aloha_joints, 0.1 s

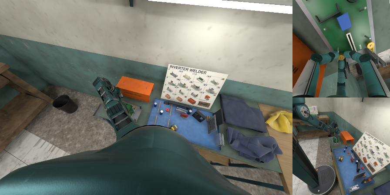R joints -46 45 49 -33 -104 -72, 472 345 40, -1 11 -99, -40 91 10, 16, tips 0 -16 152, 14 8 152, -14 8 152. Torso joints 693. Base. Camera 98 13 754, 53 10 -84, 19 -98 0
[-0.810, 0.791, 0.851, -0.576, -1.822, -1.261, 0.11, 0.000, -0.016, 0.152, 0.014, 0.008, 0.152, -0.014, 0.008, 0.152, 0.693, 0.000, 0.000, 0.000]

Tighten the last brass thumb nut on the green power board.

[-0.805, 0.835, 0.763, -0.534, -1.881, -1.078, 0.00, 0.000, -0.010, 0.149, 0.006, 0.003, 0.147, -0.005, 0.003, 0.147, 0.693, 0.000, 0.000, 0.000]
